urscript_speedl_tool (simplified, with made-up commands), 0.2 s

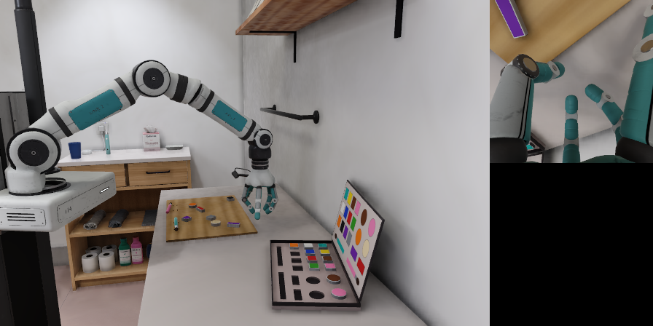R 48 415 1209, 0 100 0, 98 0 19, 38, tips 0 -27 146, 110 -35 132, 16 22 146, -15 22 146, -113 -36 129. Base. Camera 474, 0 20 98, 100 2 0

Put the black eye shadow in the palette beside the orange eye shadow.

speedl(in_tool([0.234, -0.047, 0.001, 0.00, -0.02, -0.22]), a=5)
rq_move(194)
set_thumb([0.000, 0.000, 0.000])
set_index([0.000, 0.000, 0.000])
set_middle([0.000, 0.000, 0.000])
set_ring([0.000, 0.000, 0.000])
set_little([0.000, 0.000, 0.000])
set_base([0.000, 0.000, 0.00])
